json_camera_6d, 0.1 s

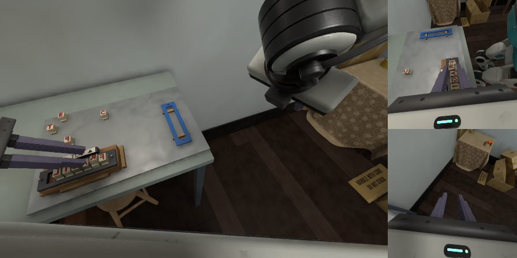R 218 -67 357, 49 7 87, 68 59 -43, 35. L -284 68 385, 66 23 72, 38 73 -57, 28. Base. Camera 443, 0 -59 -80
{"right": {"position": [0.218, -0.067, 0.357], "rotation": [0.543, -0.804, -0.242, 0.680, 0.590, -0.435], "gripper": 0.035}, "left": {"position": [-0.284, 0.068, 0.385], "rotation": [0.653, -0.648, -0.392, 0.378, 0.727, -0.573], "gripper": 0.028}, "base": [0.000, 0.000, 0.000]}

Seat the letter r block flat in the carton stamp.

{"right": {"position": [0.218, -0.067, 0.357], "rotation": [0.542, -0.805, -0.241, 0.681, 0.589, -0.436], "gripper": 0.035}, "left": {"position": [-0.278, 0.059, 0.389], "rotation": [0.629, -0.700, -0.340, 0.375, 0.655, -0.656], "gripper": 0.028}, "base": [0.000, 0.000, 0.000]}
